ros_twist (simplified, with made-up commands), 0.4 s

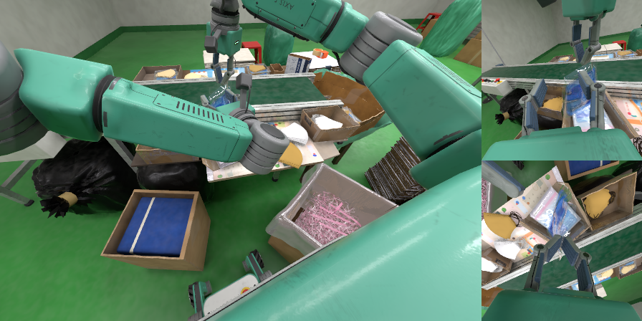R 591 -195 1015, 14 10 -99, 81 57 17, 3. L 498 -146 1016, 100 5 -3, 5 -100 0, 55. Base. Head -25 50. Camera 114 -36 1234, 58 -27 -77, -42 -91 0

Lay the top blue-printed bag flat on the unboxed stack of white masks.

right_twist: {linear: {x: 0.000, y: 0.000, z: 0.000}, angular: {x: 0.00, y: 0.00, z: 0.00}}
right_gripper: {position: 0.000}
left_twist: {linear: {x: 0.045, y: 0.011, z: 0.000}, angular: {x: 0.00, y: 0.00, z: 0.00}}
left_gripper: {position: 0.041}
cmd_vel: {linear: {x: 0.000, y: 0.000}, angular: {z: 0.000}}
head: {pan: 0.00, tilt: 0.00}
